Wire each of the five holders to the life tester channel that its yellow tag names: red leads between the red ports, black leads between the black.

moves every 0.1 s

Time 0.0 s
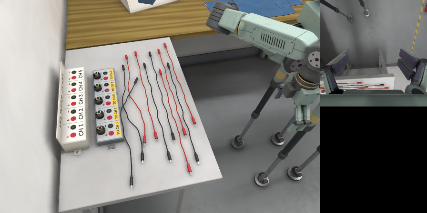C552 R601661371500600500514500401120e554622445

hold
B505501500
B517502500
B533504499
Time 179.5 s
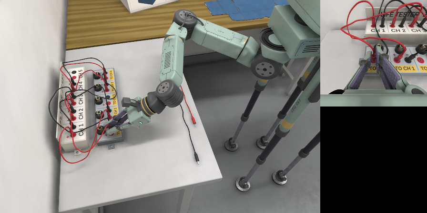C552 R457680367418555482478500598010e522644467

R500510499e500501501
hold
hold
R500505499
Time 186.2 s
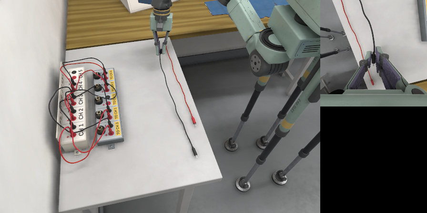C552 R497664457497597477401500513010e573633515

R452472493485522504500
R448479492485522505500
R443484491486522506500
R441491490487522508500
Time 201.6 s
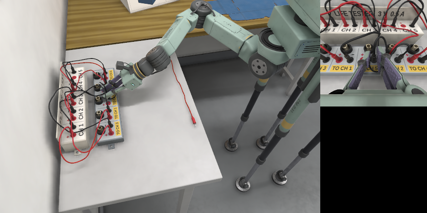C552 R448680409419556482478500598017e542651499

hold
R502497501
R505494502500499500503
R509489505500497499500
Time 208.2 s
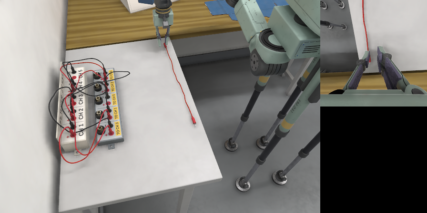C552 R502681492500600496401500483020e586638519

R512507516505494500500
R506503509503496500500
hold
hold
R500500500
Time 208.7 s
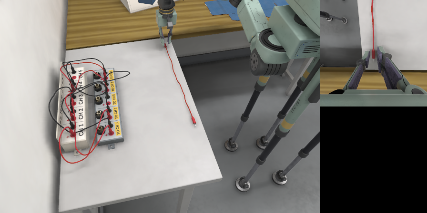C552 R505682495500600500402500478020e590639520

hold
R500503500
R500507500
R500511500501499500500
R500514500
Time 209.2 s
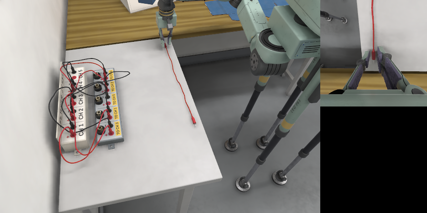C552 R505685495500600500402500478020e590640521

R500514500500499500500
R500511500
R500506500
hold
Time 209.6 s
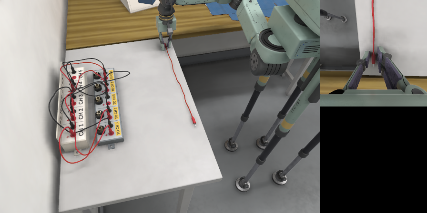C552 R505689495500600500403500477020e590642521

hold
R500501500500500500489
hold
hold
hold
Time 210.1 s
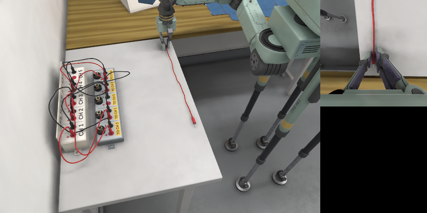C552 R505690495500600500403500477011e590642521

hold
R500500500500500500497
hold
hold
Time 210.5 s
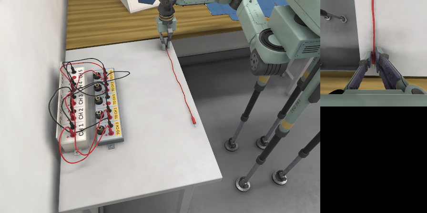C552 R505690495500600500403500477010e590642521

R500497500
R500492500499501500500
R498483499497504500500
R496475497495508499500
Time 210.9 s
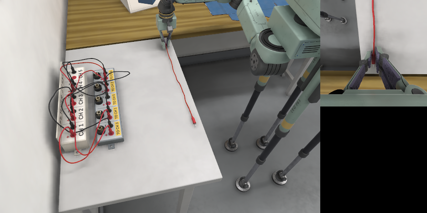C552 R505686495500600498402500479010e590641521

R491465494492513498500
R486459490489516499500
R480457484487519500500
R474460478486521500500
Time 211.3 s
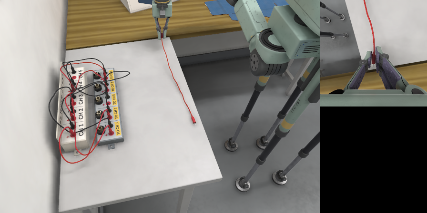C552 R499670491499599483400500502010e584636518

R468467474486521501500
R464474471487520503500
R459478466487520504500
R456482464487520505500
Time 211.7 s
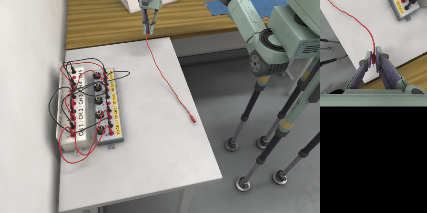C552 R484657478489593466405501532010e574633514

R455488463488519506500e481499492
R454492463488519507500e482500492
R452496462489519508500
R453500463490519508500
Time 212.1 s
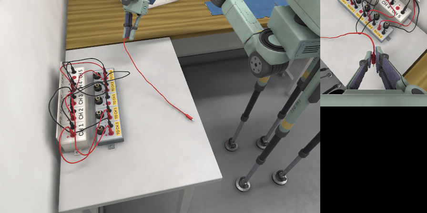C552 R465653462470585456417501556010e565633510

R452503463490519509500
R451505463491519510500
R451509464491520511500
R452511465492520512500
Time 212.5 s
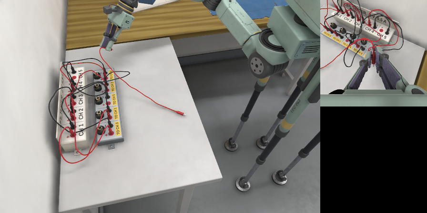C552 R444655447448574456436501577010e557634506

R453514468493521513500
R457516472494520513500e483493485
R460518477494520513500e481500485
R463519481495519513500e477512486
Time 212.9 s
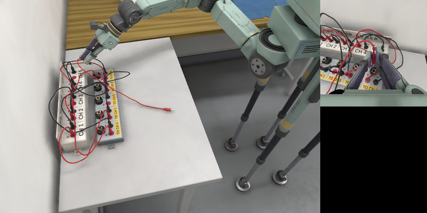C552 R425661434426559468461501592010e549632499

R467517484497515512500e476516485
R470514487498511509500e477516484
R475509493499507505500
R479507496500503503500
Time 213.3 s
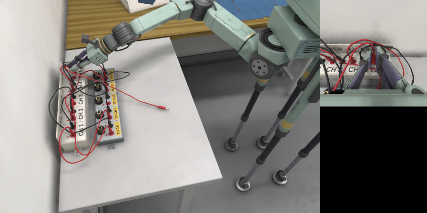C552 R412667429415548480478502597010e539638492

R486504497
R492503498
R496502499
R498501500
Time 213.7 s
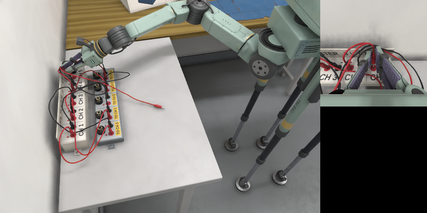C552 R408668428414547480478501598010e536640490

hold
hold
R500502500501501500500
R500505500
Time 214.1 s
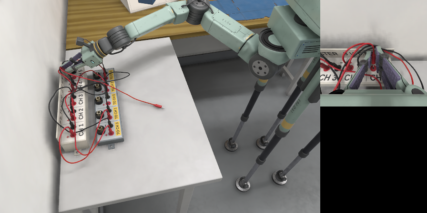C552 R408668428414547481479500598010e536640490

R501506500
R501507500
R501505500
R501504500
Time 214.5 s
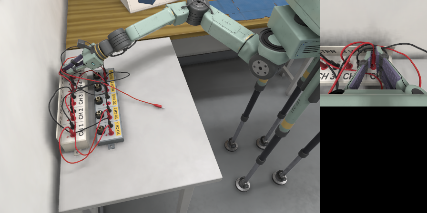C552 R408670428414547482479500598010e536641490

R503502500
R505502501
R507501501
R508501501
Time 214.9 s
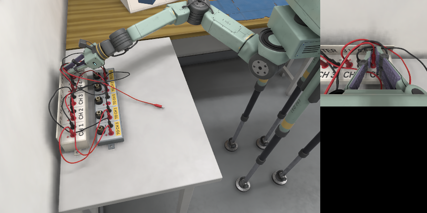C552 R410670429413546482479500598010e537641491

R507500500
R506500500500500499495
R504502500
R502503499
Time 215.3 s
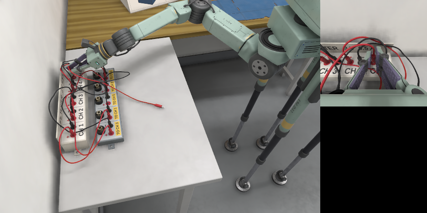C552 R412670429413547482479499598010e538641493

R500504499
hold
hold
R500505499
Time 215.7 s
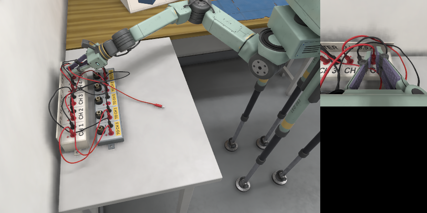C552 R412671429414547482479499598010e538641493

R500508499
R499511499
R499512499
R500510499
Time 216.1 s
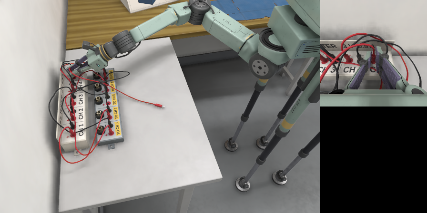C552 R412672429413546482479499598010e538643493

hold
R499510499
hold
hold
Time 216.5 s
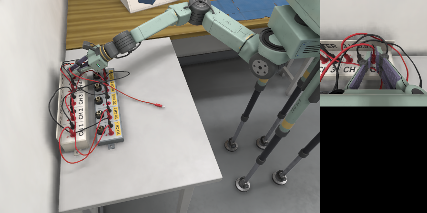C552 R412672429413546482479499598010e538643493

hold
hold
hold
hold
